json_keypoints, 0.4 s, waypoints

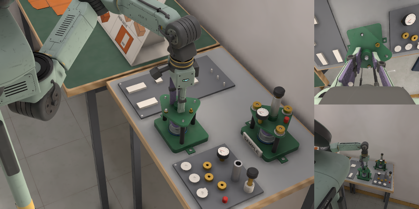R 591 -161 123, 0 0 -100, -26 -97 0, 28. Base. Camera 64 -927 1005, 37 62 -69, 86 -50 1
{"arm": {"points": [591.3, -161.0, 243.3, 597.7, -137.6, 123.3, 585.2, -184.3, 123.3]}, "base": [0.0, 0.0, 0.000]}

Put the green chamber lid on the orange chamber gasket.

{"arm": {"points": [591.3, -161.2, 235.4, 596.6, -141.9, 115.4, 586.3, -180.4, 115.4]}}
